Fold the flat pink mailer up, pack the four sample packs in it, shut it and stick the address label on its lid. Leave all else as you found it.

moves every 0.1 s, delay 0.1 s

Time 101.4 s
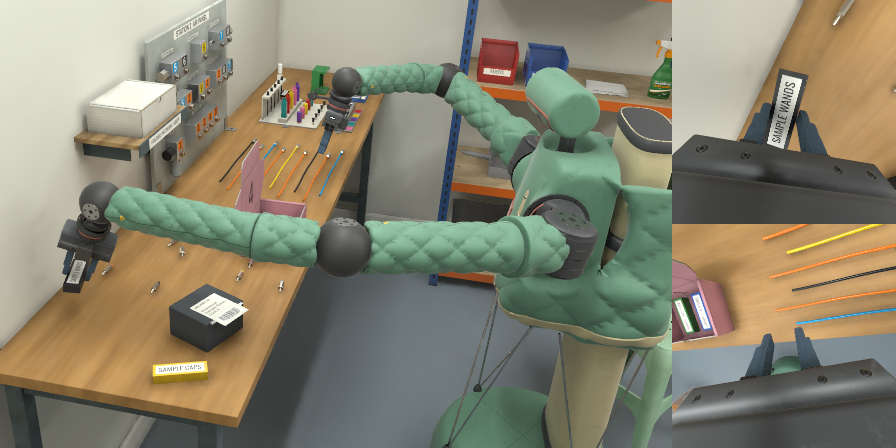C527 R504707765472595487512517598030e610673859 L375720599462591515592536513037e520674563

L547497519500486500500e518485469
L551498520500485500500e518485473
L552498520501485499500e516487479
L552499520501484499500
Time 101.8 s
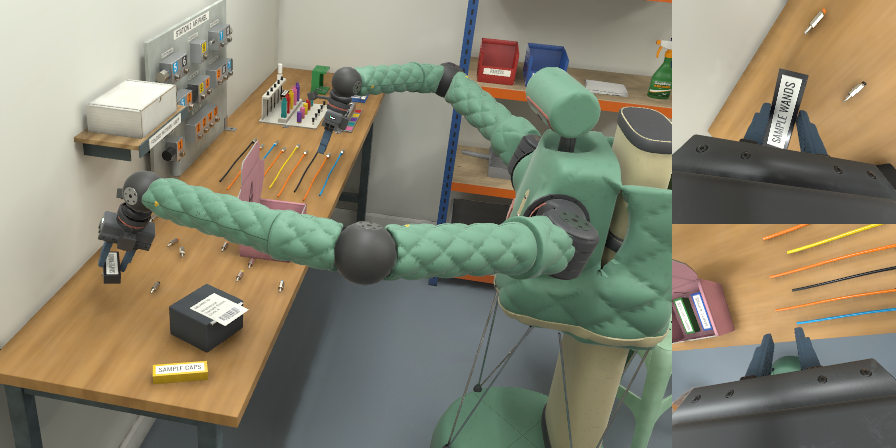C527 R504707765472595487512517598030e610673859 L393718606459591508588537531037e531665546

L551500521500484499500
L551499521500485499500e508489493
L550499520500485499500
L550498520500485499500
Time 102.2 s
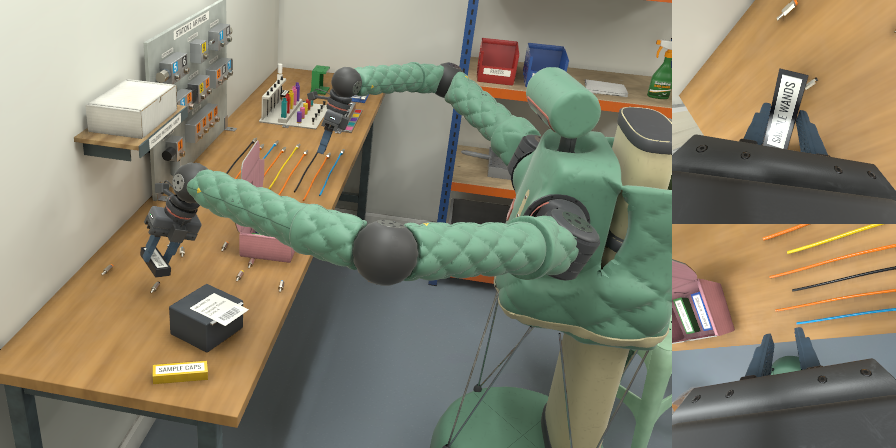C527 R504707765472595487512517598030e610673859 L416718615458591498578537551037e538659537

L551499520500484499500e504491499
L551499520500484499500e502490502
L551499520500485499500e501491503
L550499519500485499500e499493505
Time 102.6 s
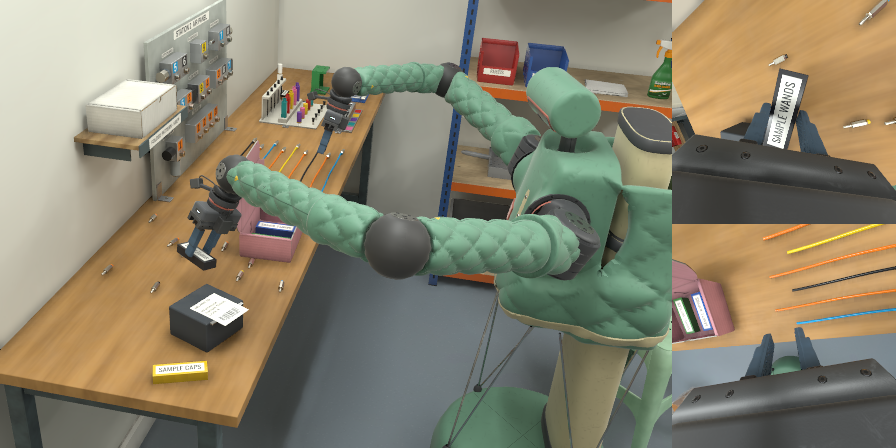C527 R504707765472595487512517598030e610673859 L438718623460591489564536568037e542654534

L550499520500485499500e497493507
L549499524500485499500e494491512
L545499528500485499500e489491519
L538499536500486499500e483490528
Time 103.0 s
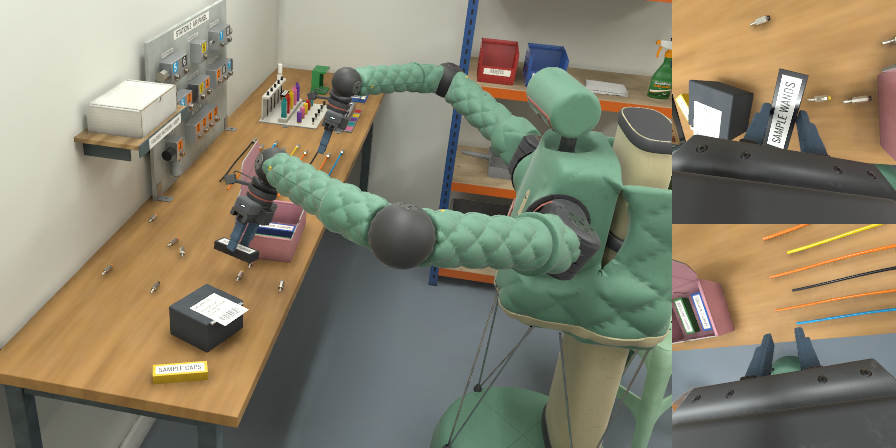C527 R504707765472595487512517598030e610673859 L460717632464591480547536580037e543649535

L529498544500487500500e477490538
L519498549500489500500e473492546
L512498552500491499500e472494551
L507498552501492500500e474495552
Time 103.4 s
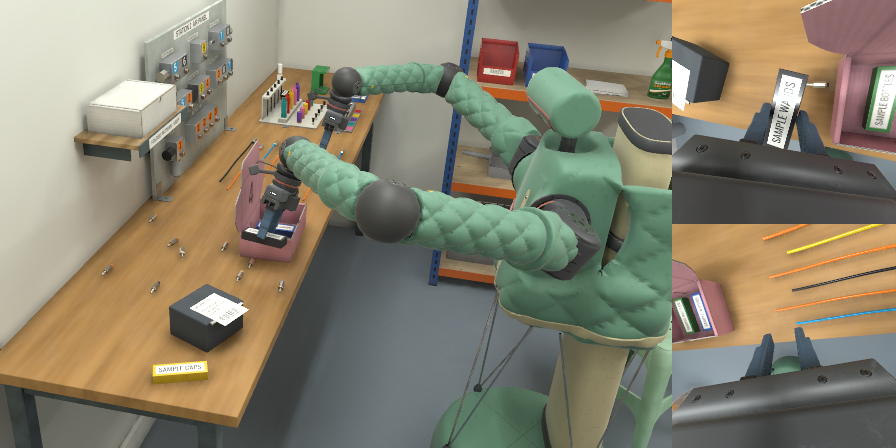C527 R504707765472595487512517598030e610673859 L473717651469591473530536588037e536643549

L507498553501492500500e475497554
L507499551500493500500e477500554
L505501549500493500500e479502554
L499508535501495500500e484507540
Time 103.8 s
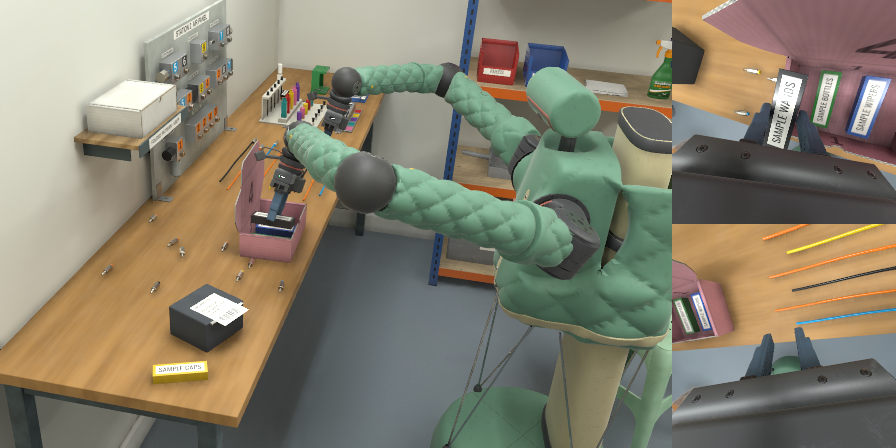C527 R504707765472595487512517598030e609673859 L476717674473591470520536591037e527640572

L494514517501498500500
L495512505
L498504501
L500499500500499501500
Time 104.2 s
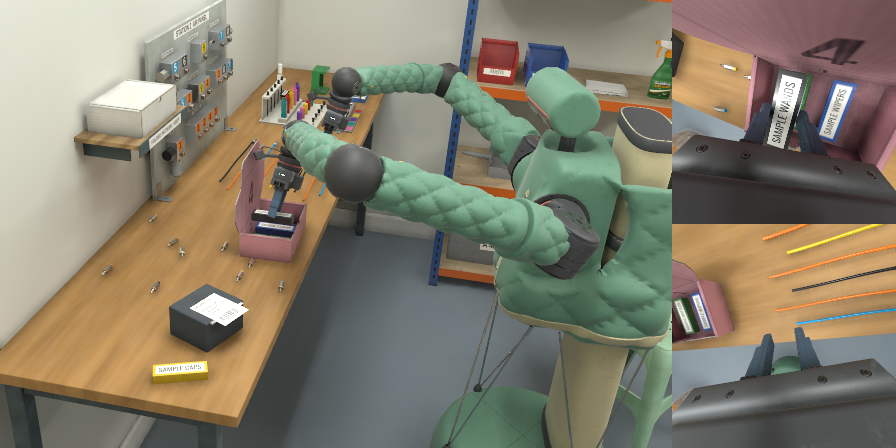C527 R504707765472595487512517598030e609673859 L475722684474591469515536592037e523643582

hold
L501498500500500500500
hold
L501501498
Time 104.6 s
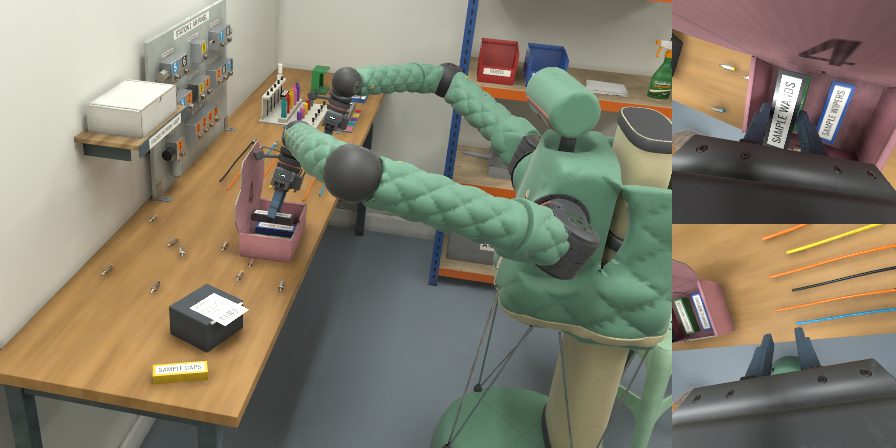C527 R504707765471595487512517598030e610673859 L475722685474591468515536592037e522643583

L499514499
L497527500
L497528500
L499520499500500500513e494511507
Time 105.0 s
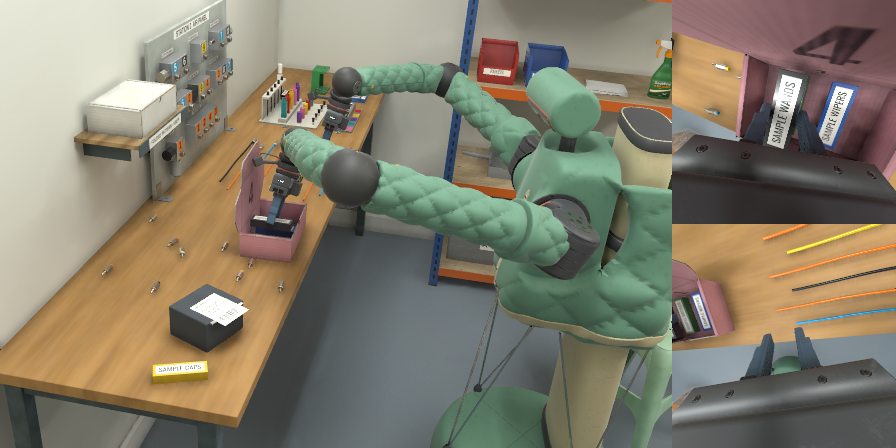C527 R504707765472595487512517598030e609673859 L474729685474591468515536592037e521646584

L501510498e496507506
hold
hold
L501496499
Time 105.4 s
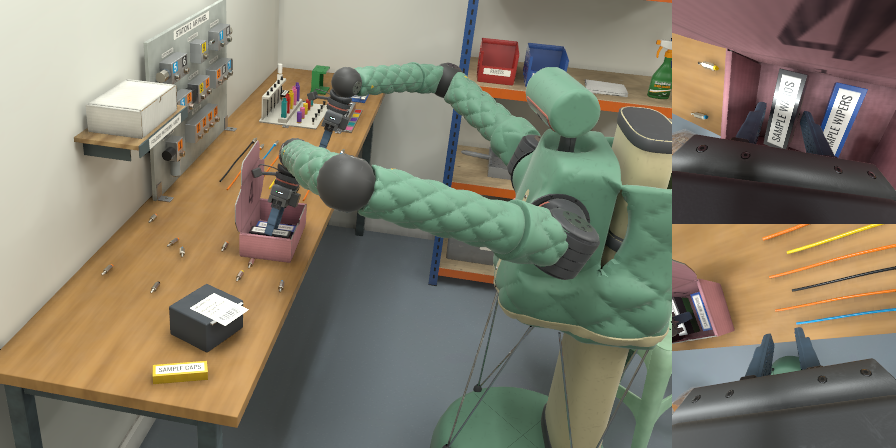C527 R504707765472595487512517598030e609673859 L473735685474591468515536592050e520649585

L502486499
L505473497
L509463488e508486490
L510462477501499500500e512485480
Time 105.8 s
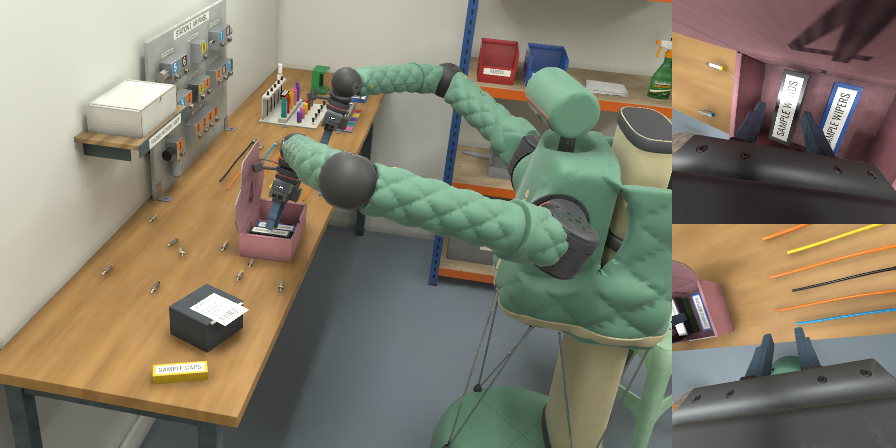C527 R504707765472595487512517598030e609673859 L474729684474591468515536592050e521646583

L506473464502498500500e513493469
L499490453502498500500e512504461
L495498448502498500500e513509458
L495498447502497500500e516509458
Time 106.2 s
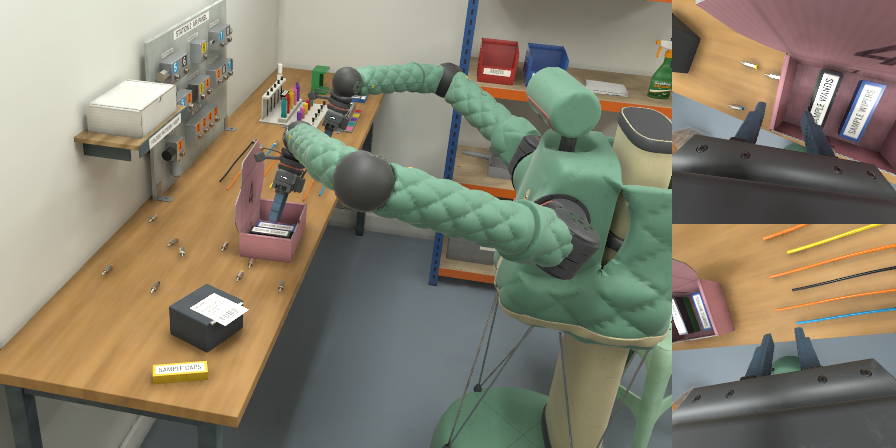C527 R504707765471595487512517598030e609673859 L476718670475592470513534593050e528641568

L496497448502497500500e517510460
L495497447502497500500e518511460
L494498448503497500500e519512461
L492498449503497501500e519513464
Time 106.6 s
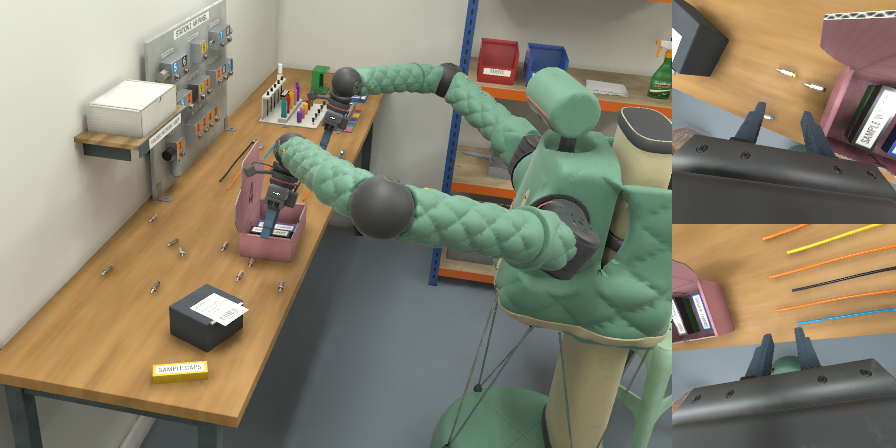C527 R504707765471595487512517598030e610673859 L473718647476593472509531595050e536645548

L490499449503496501500e519515466
L488499449504496500500e519515469
L487499450505496500500e518516472
L487499451505495500503e518513475
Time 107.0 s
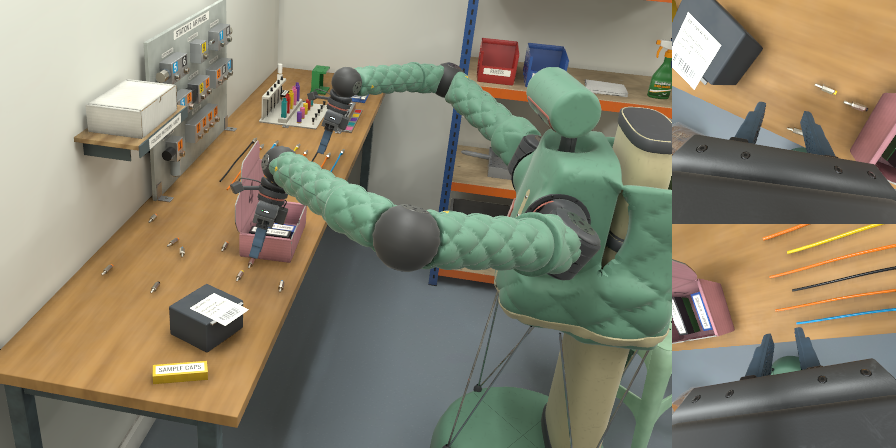C527 R504707765472595487512517598030e610673859 L468718624477594476503525597050e547650530

L486499451504495500500
L486499450504495501500
L486499450504495501500
L485499450505495501500e515512483
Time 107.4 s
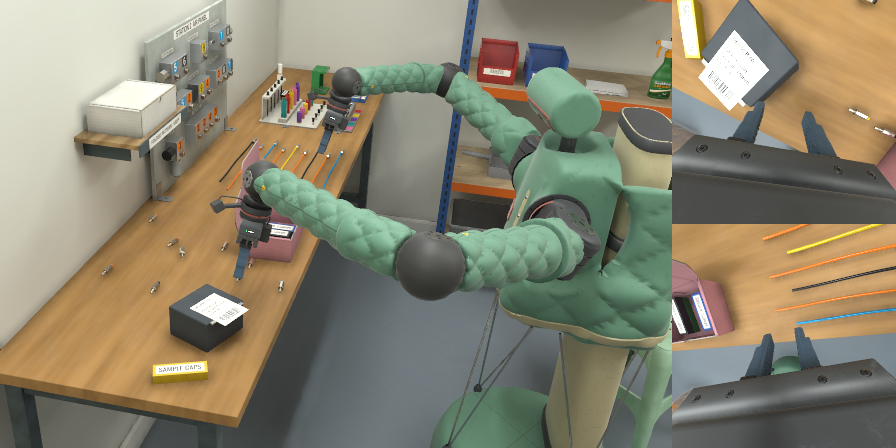C527 R504707765472595487512517598030e610673859 L461718603478596481496518598053e556656518

L485499451505496500500e513510486
L486499452504496500500e511511488
L486499450504495501500e510512489
L486499450504495501500e508511491
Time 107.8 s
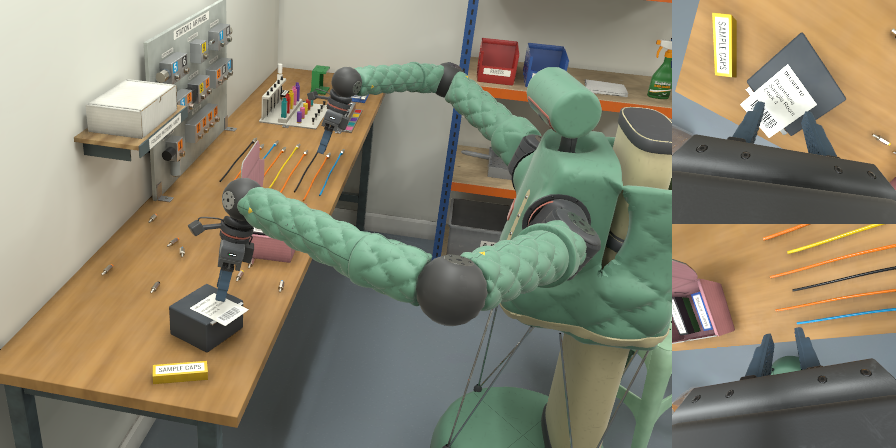C527 R504707765472595487512517598030e610673859 L454718581480597487490511599053e564661509

L486498451504495501500e507509493
L486500452505495501500e504509495
L487505455504496500500e501509497
L488512459503496500500e499511498
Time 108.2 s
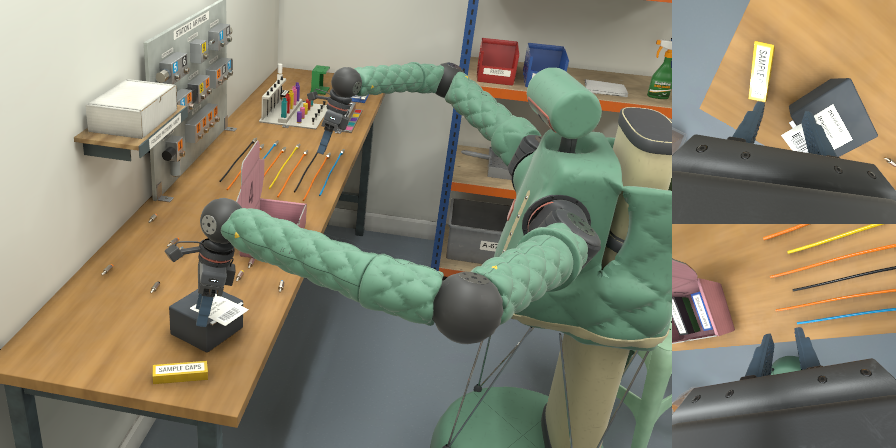C527 R504707764472595487512517598030e610674859 L447719560480598493482504598053e570666504

L493518476502497501500e496511500
L498520490e494507502
L500513497
L501503500
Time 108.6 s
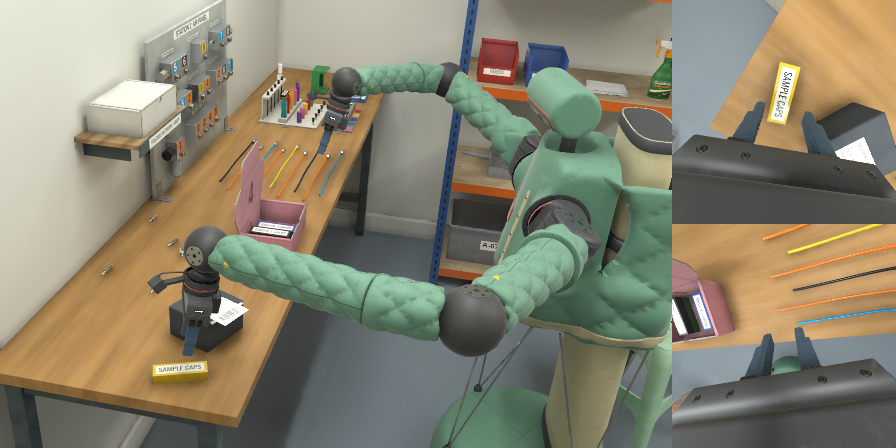C527 R504707764472595487512517598030e610673859 L442727547480598495478500598053e571670502

L501499501500500500500
hold
hold
hold
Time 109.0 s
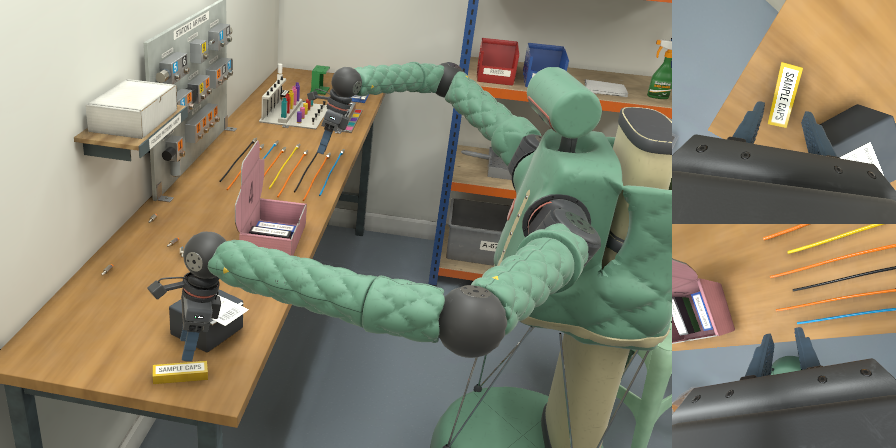C527 R504707764472595487512517598030e610673859 L442728547480598495478500598053e571670502

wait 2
L502497503
hold
L501497502
hold
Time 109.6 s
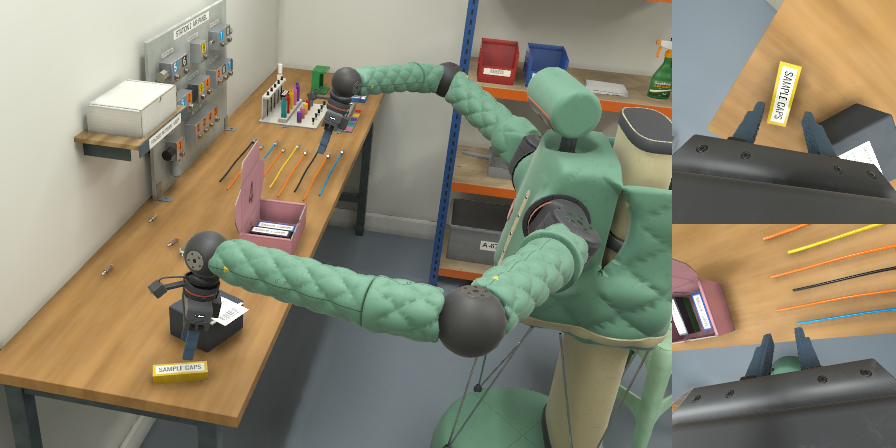C527 R504707764472595487512517598030e610673859 L442728548480598495478500598053e571670502

L501498501
hold
L500505500
L497516498500502500500
L495523497
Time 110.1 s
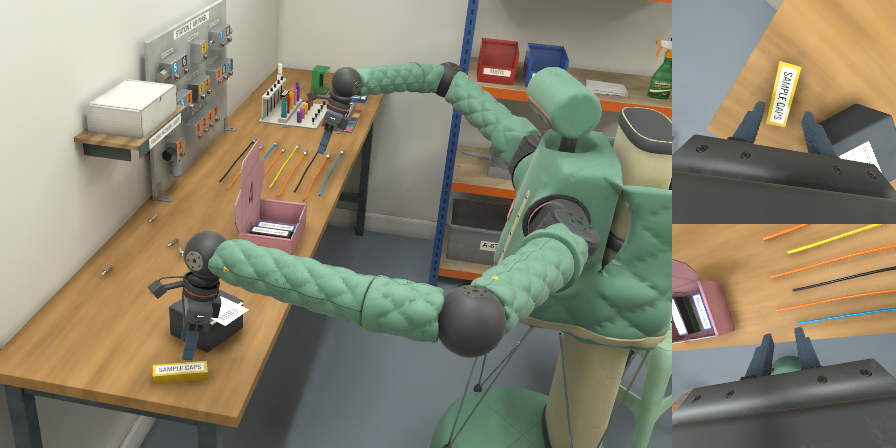C527 R504707764472595487512517598030e610673859 L442729548480598495478500598053e571670502

L495523498
L497520499
L498516500e490504506
L499510500e491501506
